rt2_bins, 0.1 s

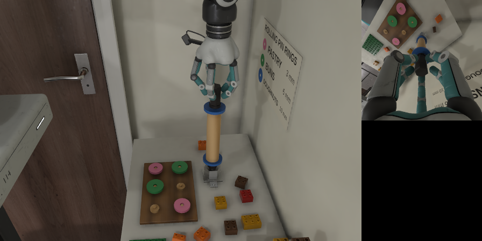R 606 221 1054, 0 0 -100, 100 -9 0, 37, tips 0 -26 147, 25 -8 146, 16 22 147, -16 21 146, -25 -8 146. Base. Camera 506 -480 1444, 1 82 -57, 100 -3 -3

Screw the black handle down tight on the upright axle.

0 128 128 128 128 128 168 195 128 128 128 128 128 128 128 128 128 128 128 128 128 128 128 128 128 128
